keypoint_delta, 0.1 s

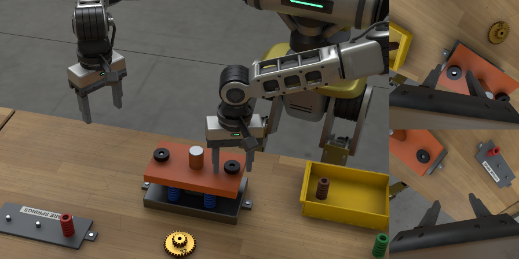R -201 772 991, 0 100 0, -75 0 -66, 68. L 74 857 906, 0 100 0, -100 0 -7, 58. Base. Camera 972, 0 64 77, 100 1 0

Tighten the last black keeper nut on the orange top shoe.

R500500500 L500500500512500464489500536
